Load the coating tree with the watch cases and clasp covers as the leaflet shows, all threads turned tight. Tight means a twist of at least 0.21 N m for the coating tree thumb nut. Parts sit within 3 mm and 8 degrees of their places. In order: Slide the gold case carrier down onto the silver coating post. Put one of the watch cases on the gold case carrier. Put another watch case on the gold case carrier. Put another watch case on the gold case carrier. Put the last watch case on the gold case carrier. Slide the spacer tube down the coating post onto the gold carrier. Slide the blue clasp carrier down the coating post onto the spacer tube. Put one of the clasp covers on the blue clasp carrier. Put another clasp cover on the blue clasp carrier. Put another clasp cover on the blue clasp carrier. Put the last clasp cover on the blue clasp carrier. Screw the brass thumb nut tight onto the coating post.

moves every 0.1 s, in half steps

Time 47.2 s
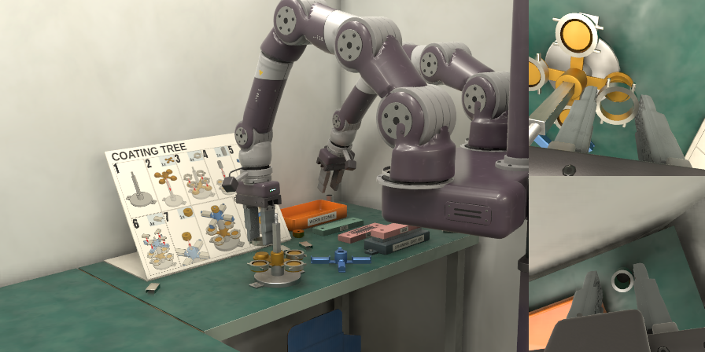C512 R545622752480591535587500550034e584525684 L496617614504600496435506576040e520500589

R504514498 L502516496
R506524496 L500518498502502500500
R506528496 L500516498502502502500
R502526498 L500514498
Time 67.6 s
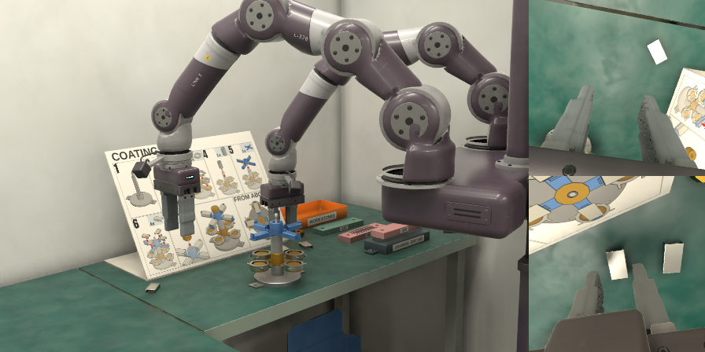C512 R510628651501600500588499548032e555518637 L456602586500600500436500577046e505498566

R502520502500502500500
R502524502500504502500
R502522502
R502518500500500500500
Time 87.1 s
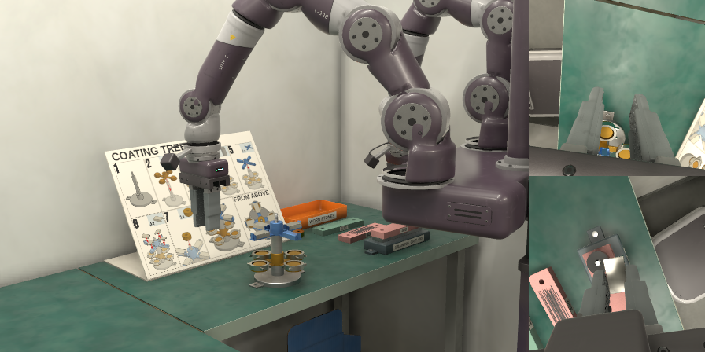C512 R589608659525595517554501416019e596489637 L469597571501600500434500575028e514486559

R406484416496438502500 L455510455
R406484416496436502500 L470506472
R406484416496436500500 L485502485
R404484416496436500500
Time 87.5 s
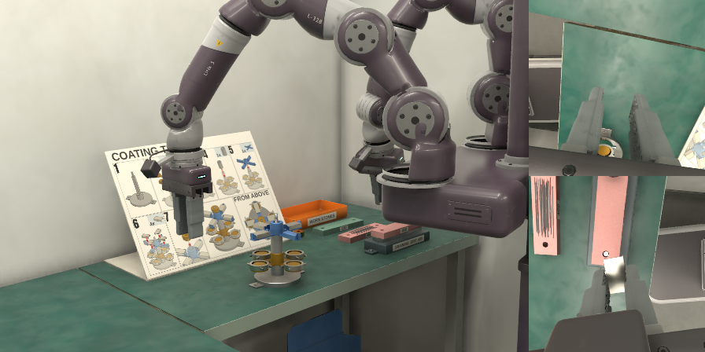C512 R568604641515595526587500451019e589486623 L463598566501600500434500575028e509489555

R404484416498436502500
R402482414498436502500
R404482414498436500500
R404482414498436500500
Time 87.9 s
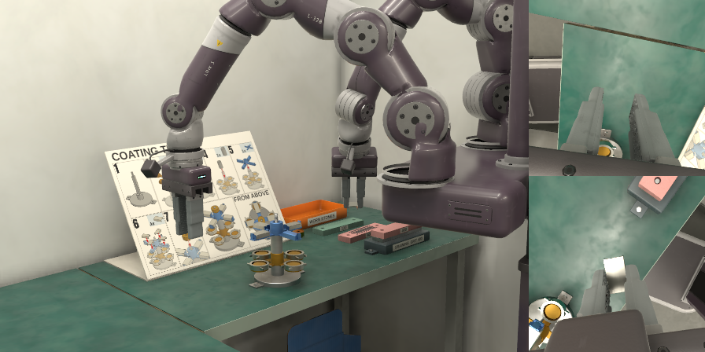C512 R546600622501595530600499497019e583486612 L463598566500600500434500575028e509489555

R404480414498436500500
R402480414498436502500
R406486416498438502500
R415494421498442502500
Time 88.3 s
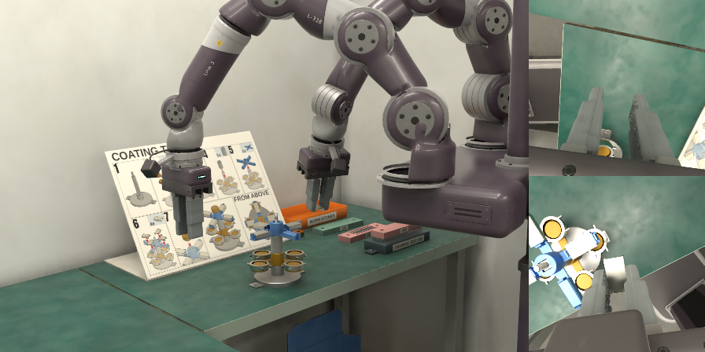C512 R525597604488596527590499543019e577489603 L463598566500600500434500575028e509489555

R430502435498452502500
R445508450500462502500
R464512466500474502500
R483514481498486500500
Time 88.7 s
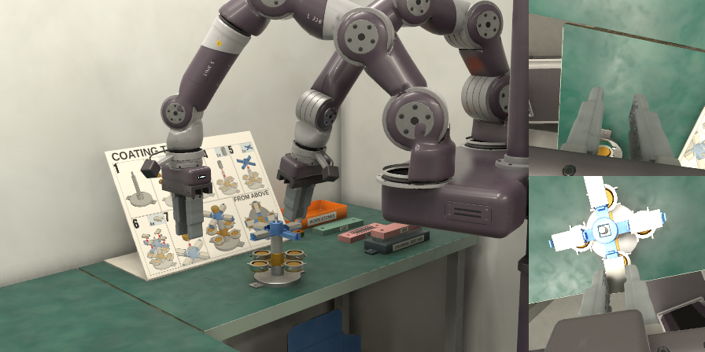C512 R515600594482596523577500564019e571493598 L463598566500600500434500575028e509489555

R493510492
R500504498500498502500
hold
hold
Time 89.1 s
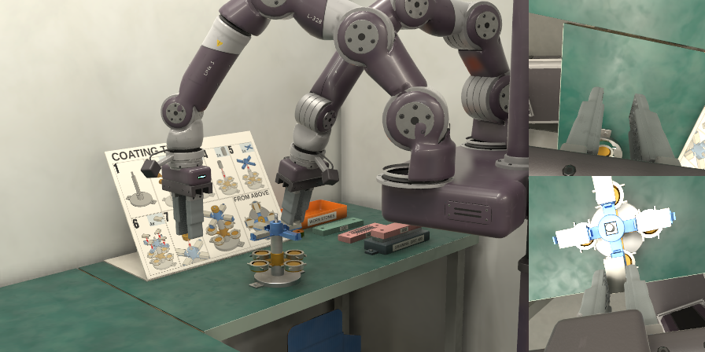C512 R514601593481596522576500565019e570495598 L463598566500600500434500575028e509489555

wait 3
R504498502 L504496502
hold
L504498502
hold
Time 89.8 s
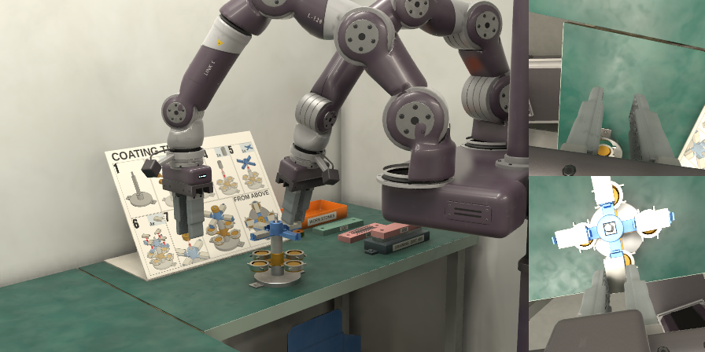C512 R514601594481596522576500565019e570495598 L464598566500600500434500575028e509489555

hold
R502506502
R504514502500498500500
R504516502500496500500
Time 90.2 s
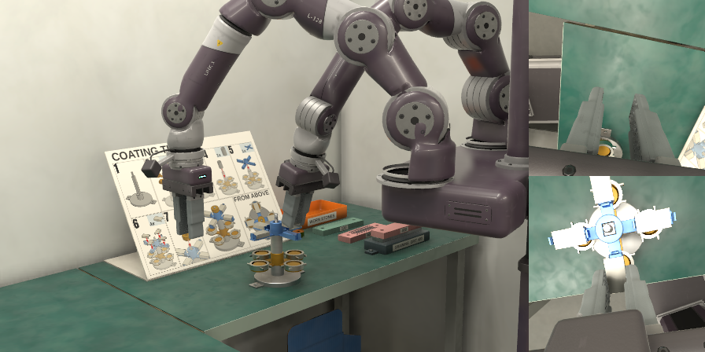C512 R514603594481596522575500566019e569496598 L464598566500600500434500575028e509489555

R504516500
R504514500
R502512500
R502510502
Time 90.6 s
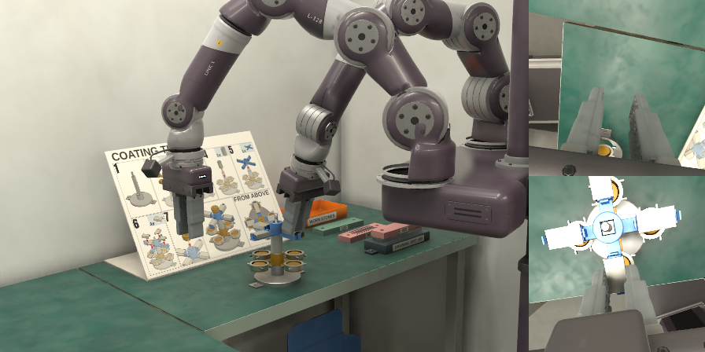C512 R515606594481596522575500566019e568498597 L464598566500600500434500575028e509489555

R502508502
R502506500
R504506500
hold
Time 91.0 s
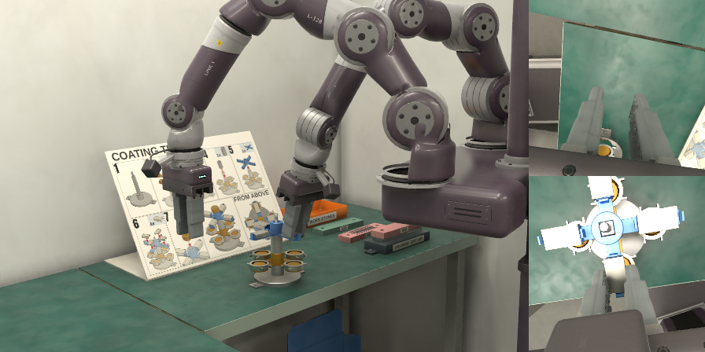C512 R514608594480596522575500566019e568499597 L464598566500600500434500575028e509489555

hold
hold
R504500500500500498510
R504500500500500498509
R502500502
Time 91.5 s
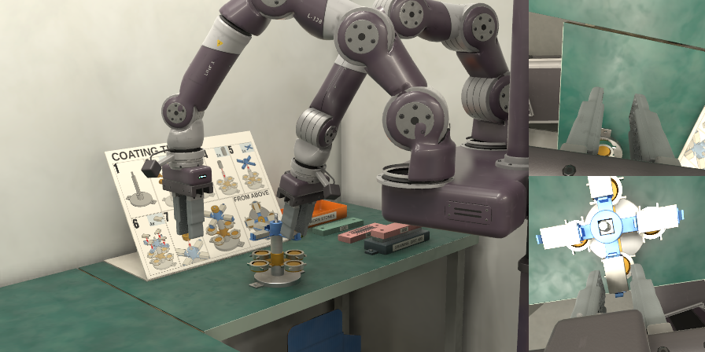C512 R515608594481596522575499566028e567499597 L464598566500600500434500575028e509489555

hold
R502492500
R504482500
R506468504500498500500
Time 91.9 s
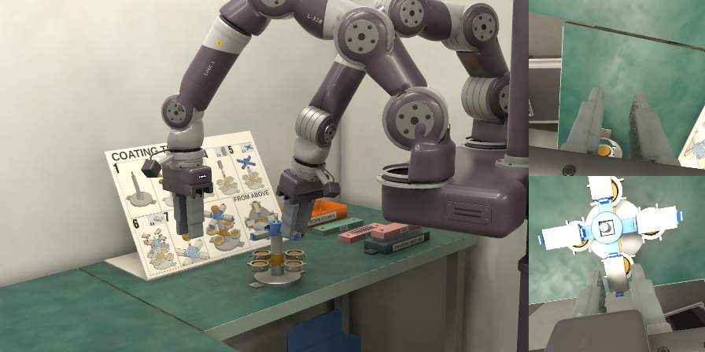C512 R515606594481596522575500566028e568498597 L464598566500600500434500575028e509489555

R509456509498494500500
R515454521498486498510
R527460540498474496500
R536478562498462494500
